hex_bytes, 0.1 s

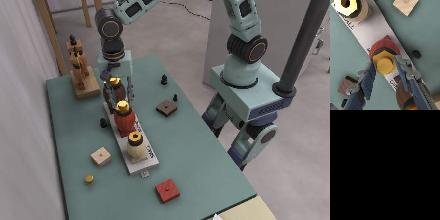R -150 600 651, 1 100 0, -100 1 -9, 41. Base. Camera 1673, 0 70 71, 100 0 0

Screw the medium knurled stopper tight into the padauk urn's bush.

8008008007FA81555CB45800800800
